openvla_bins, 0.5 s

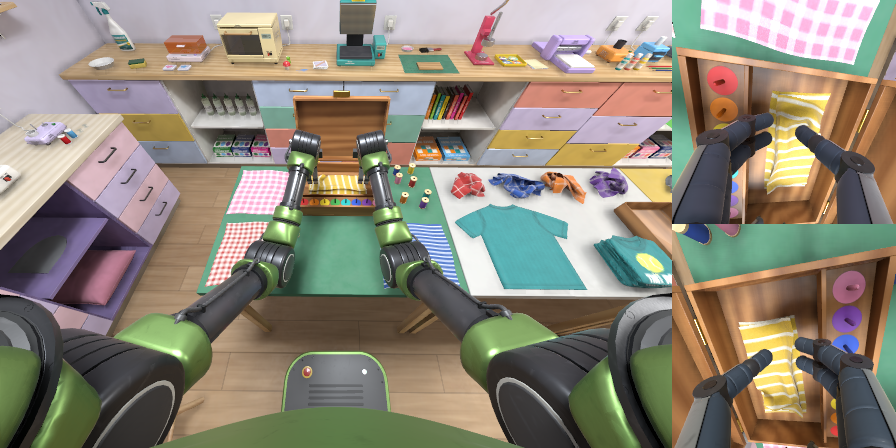R 104 -187 892, 0 45 89, -5 89 -45, 24, tips 0 -21 145, 12 20 146, -12 20 147. L -88 -187 891, 0 45 89, -4 -89 45, 24, tips 0 21 146, 12 -20 147, -12 -20 147. Base. Head 0 55. Camera 1533, 0 -57 -82

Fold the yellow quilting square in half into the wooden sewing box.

128 127 130 128 128 128 26 128 132 128 128 125 127 128 123 128 128 127 131 128 128 128 25 128 123 128 128 133 128 128 132 128 128 128 128 128 128
